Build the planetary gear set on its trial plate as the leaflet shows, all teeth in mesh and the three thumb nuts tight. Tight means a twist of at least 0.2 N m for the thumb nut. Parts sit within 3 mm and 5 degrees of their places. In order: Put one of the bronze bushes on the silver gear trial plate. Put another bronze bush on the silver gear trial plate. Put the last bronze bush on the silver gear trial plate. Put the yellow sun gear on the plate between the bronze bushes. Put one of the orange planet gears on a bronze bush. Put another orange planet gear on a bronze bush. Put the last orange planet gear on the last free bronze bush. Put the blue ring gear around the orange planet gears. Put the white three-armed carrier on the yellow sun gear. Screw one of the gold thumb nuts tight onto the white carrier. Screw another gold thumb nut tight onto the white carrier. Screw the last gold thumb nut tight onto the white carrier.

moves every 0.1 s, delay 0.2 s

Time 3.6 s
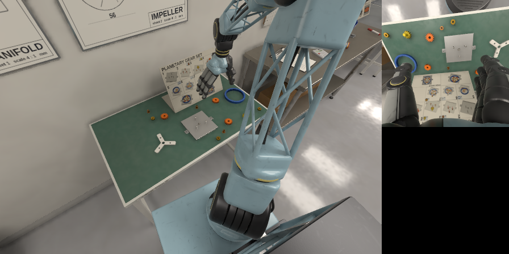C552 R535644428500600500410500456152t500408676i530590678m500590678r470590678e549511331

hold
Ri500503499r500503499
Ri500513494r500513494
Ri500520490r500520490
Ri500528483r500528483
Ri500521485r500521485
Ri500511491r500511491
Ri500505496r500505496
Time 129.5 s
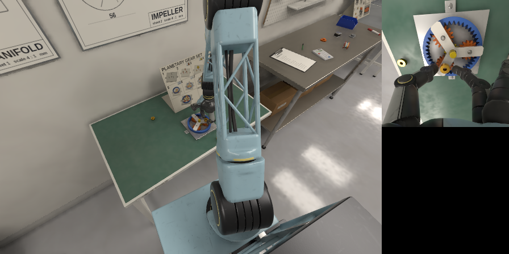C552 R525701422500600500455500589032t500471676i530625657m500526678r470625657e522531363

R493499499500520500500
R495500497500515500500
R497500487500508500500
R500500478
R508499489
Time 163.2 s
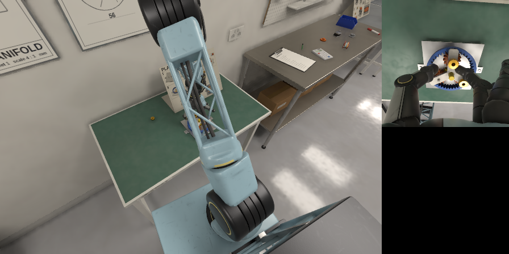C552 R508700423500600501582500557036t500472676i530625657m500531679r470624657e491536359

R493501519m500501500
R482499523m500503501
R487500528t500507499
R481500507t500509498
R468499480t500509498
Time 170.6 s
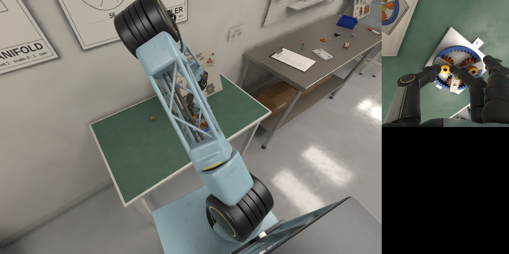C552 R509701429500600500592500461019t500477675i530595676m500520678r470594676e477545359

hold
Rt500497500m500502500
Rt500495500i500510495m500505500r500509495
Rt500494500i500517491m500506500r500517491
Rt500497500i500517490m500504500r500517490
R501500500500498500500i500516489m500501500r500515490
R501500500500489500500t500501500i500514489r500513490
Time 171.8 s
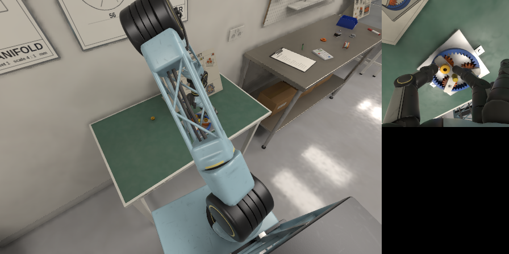C552 R509701429500600500599500490032t500471676i530624658m500527678r470623658e481543360

R500499500500456500500e520492503
R500499500500459501500i500501499
R500500500500468501500
R500500500500478500500
R500500500500488500500
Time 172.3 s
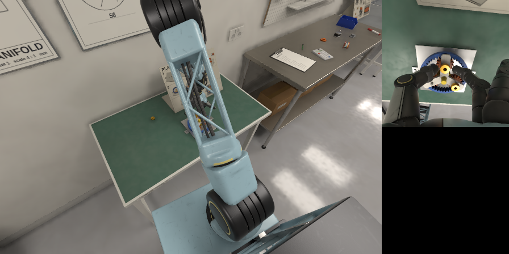C552 R509700429500600500580500560032t500471676i530624658m500527678r470624657e493539362

hold
hold
hold
hold
hold
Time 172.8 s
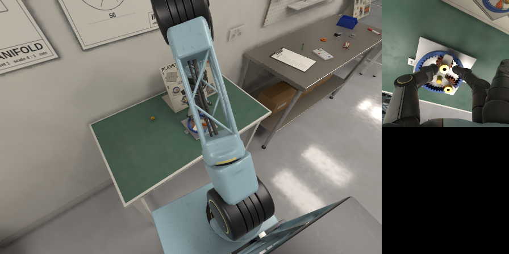C552 R509701429500600500560500580032t500471676i530623658m500527678r470624657e496538362

R499500500
hold
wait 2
Rt500501500m500498500
Rt500505500m500495500
hold
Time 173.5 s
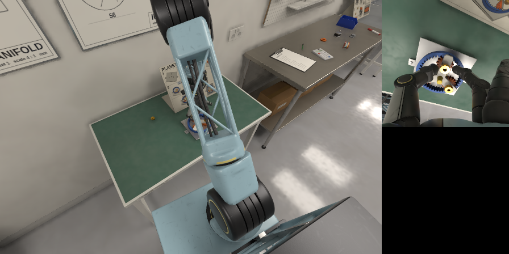C552 R509701429500600500560500580032t500471676i530623658m500527678r470624657e496538362

Rt500505500m500495500
Rt500501500m500495500
R500499500t500499500m500495500
Rt500506498i500501499m500492497
Rt500518493i500498502m500476489r500497503
Rt500529487i500494505m500461478r500493506
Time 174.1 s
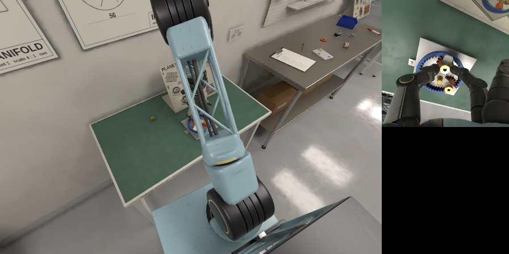C552 R509700429500600500560500580022t500475676i530623658m500520679r470624657e496538362

Rt500530486i500491507m500457475r500491507
R500499500500502500500t500530486i500491507r500490508
R501499500500509500500i500494504r500493505
R501499500500519500500i500497502r500497502
R501499499500530500500r500498501
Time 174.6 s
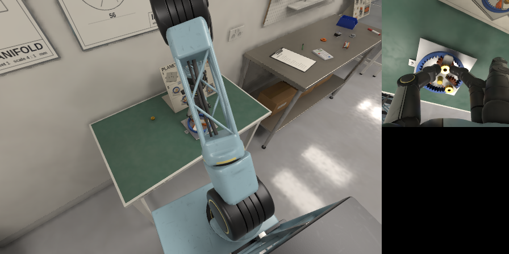C552 R509701429500600500562500578018t500478675i530610669m500519677r470611668e496538362

R501500499500537500500r500497502
R501500499500541500500m500457475r500496503
R501501498500543499500
R502501496499541499500t500526488i500502498r500499501e473511495
R502502494499537499500t500525488r500502499
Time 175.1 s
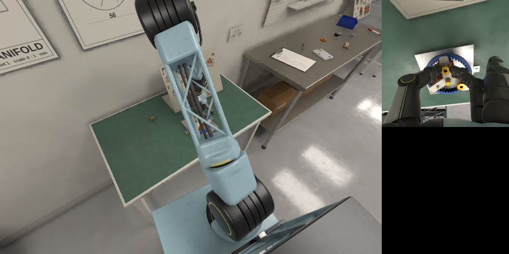C553 R509700430499600501596501529015t500481674i530606672m500519677r470607671e489540361

R499505493499529500500t500517492m500465480
R498506493499521500500t500519491m500464479
R497506494498511500500
R496506494
hold
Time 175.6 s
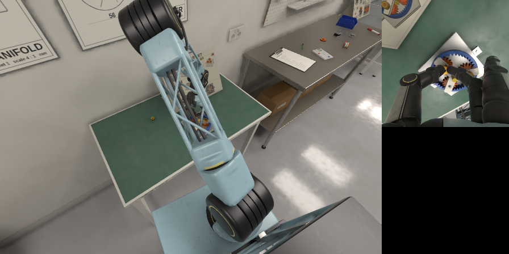C552 R510699431500600501597501477003t500487672i530602674m500513675r470608670e479543359

R496506494499501500500
hold
hold
Ri500506497
Rt500511495i500509494m500474486r500504497
Rt500496501i500514490m500495497r500511491
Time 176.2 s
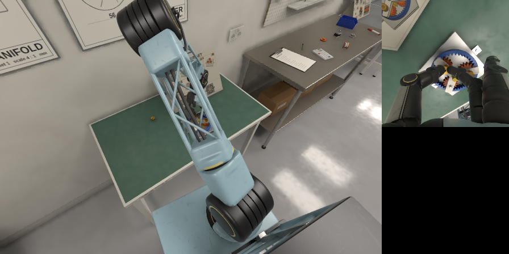C552 R510699431500600501597500476003t500487672i530602674m500513676r470608670e478544358

Rt500486504i500518486m500511502
Rt500483504i500515488m500514503r500511491
Rt500481505m500516504r500509493
Rt500481505m500509502
Rt500493501m500502500
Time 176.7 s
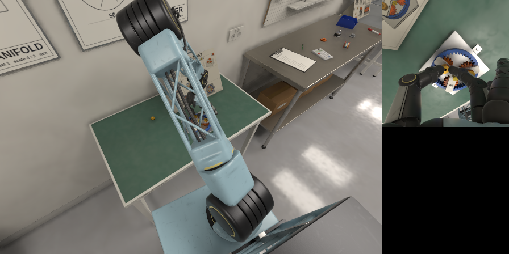C552 R509699430500600501597500475014t500483672i530621660m500520677r470619662e478544358

R501500499500499500500t500501500m500499500
R500500500500494500500
R500501500500489500500
R501500500500488500500m500499500
R501500500500490500500
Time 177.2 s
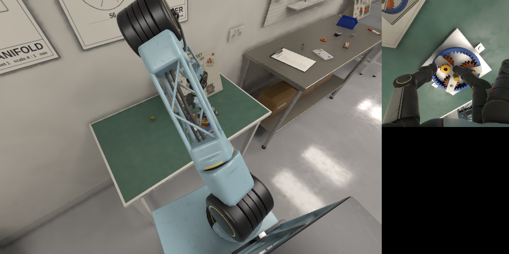C552 R509701429500600500598500478035t500469676i530625657m500528678r470625657e479544359

hold
hold
R500500500500500500500
hold
R500500500t500503500m500498500
Rt500506500m500494500
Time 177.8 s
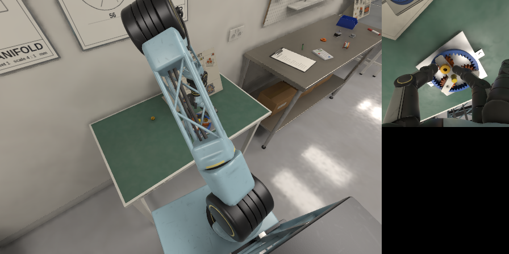C552 R509701429500600500600500492033t500470676i530625657m500527678r470625657e481543359

hold
Rt500506500m500494500
Rt500506500m500494500
Rt500506498i500499501m500491497
Rt500517493i500496503m500474488r500496503
Rt500527487i500493506m500459477r500493506
Rt500530485i500493506m500454473r500492506
